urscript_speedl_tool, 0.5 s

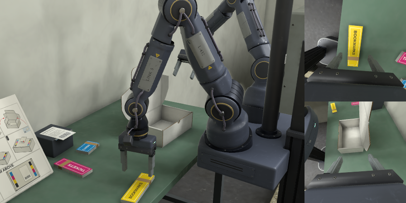R 151 499 1727, -38 74 -56, -83 0 56, 80. L -40 632 1088, 1 100 1, -93 0 36, 80. Base. Camera 1483, 0 34 94, 100 -1 0

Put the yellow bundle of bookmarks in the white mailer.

speedl(in_tool([-0.001, 0.000, 0.000, 0.00, 0.00, 0.00]), a=5) # right
rq_move(69) # right
speedl(in_tool([0.001, -0.002, 0.003, 0.00, 0.00, 0.01]), a=5) # left
rq_move(69) # left
set_base([0.000, 0.000, 0.000])
